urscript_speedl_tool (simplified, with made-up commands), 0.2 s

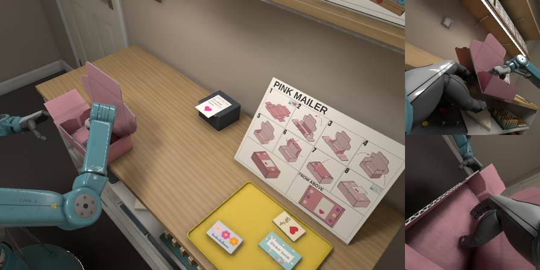R -354 792 763, 11 98 14, -73 -2 69, 62, tips 15 9 124, 21 87 125, 4 85 125. L -555 798 813, 78 14 -61, -62 36 -70, 62, tips 15 -8 124, 20 -85 125, 4 -85 125. Base. Camera 1630, 0 71 70, 100 0 0

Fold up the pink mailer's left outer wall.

right: speedl(in_tool([0.000, 0.000, 0.000, 0.00, 0.00, 0.00]), a=5)
right: rq_move(136)
right: set_thumb([0.000, 0.000, 0.000])
right: set_index([0.000, -0.006, 0.000])
right: set_middle([0.000, 0.000, 0.000])
left: speedl(in_tool([0.063, -0.045, 0.007, -0.27, -0.15, 0.73]), a=5)
left: rq_move(90)
left: set_thumb([0.000, 0.000, 0.000])
left: set_index([0.000, 0.000, 0.000])
left: set_middle([0.000, 0.000, 0.000])
set_base([0.000, 0.000, 0.00])
